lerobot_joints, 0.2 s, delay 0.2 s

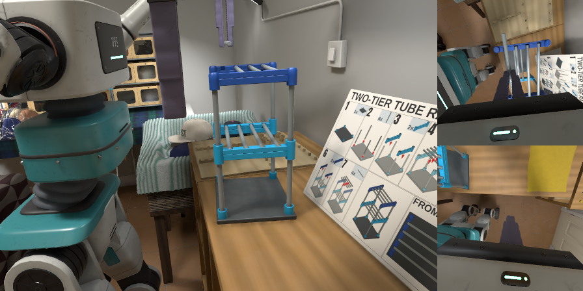R joints 141 80 -105 121 -63 116 -135, 299 -366 341, 0 -1 -100, 0 -100 1, 0. L joints 131 19 -96 87 -52 101 -22, 395 56 411, 0 1 -100, 100 -2 0, 8. Torso joints 385. Base. Camera 333 -706 406, 4 95 -32, 100 -6 -6
{"right_j1.pos": 141.3, "right_j2.pos": 79.8, "right_j3.pos": -105.0, "right_j4.pos": 120.6, "right_j5.pos": -63.1, "right_j6.pos": 115.7, "right_j7.pos": -134.5, "right_grip.pos": 0, "left_j1.pos": 131.0, "left_j2.pos": 18.9, "left_j3.pos": -95.6, "left_j4.pos": 86.5, "left_j5.pos": -51.6, "left_j6.pos": 100.7, "left_j7.pos": -21.7, "left_grip.pos": 7, "t1.pos": 384.6, "forward.pos": 0.0, "left.pos": 0.0, "turn_left.pos": 0.0}

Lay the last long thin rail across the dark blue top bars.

{"right_j1.pos": 141.3, "right_j2.pos": 79.9, "right_j3.pos": -105.0, "right_j4.pos": 120.7, "right_j5.pos": -63.0, "right_j6.pos": 115.7, "right_j7.pos": -134.5, "right_grip.pos": 0, "left_j1.pos": 128.2, "left_j2.pos": 15.8, "left_j3.pos": -96.5, "left_j4.pos": 90.9, "left_j5.pos": -53.2, "left_j6.pos": 94.2, "left_j7.pos": -17.4, "left_grip.pos": 0, "t1.pos": 384.5, "forward.pos": 0.0, "left.pos": 0.0, "turn_left.pos": 0.0}
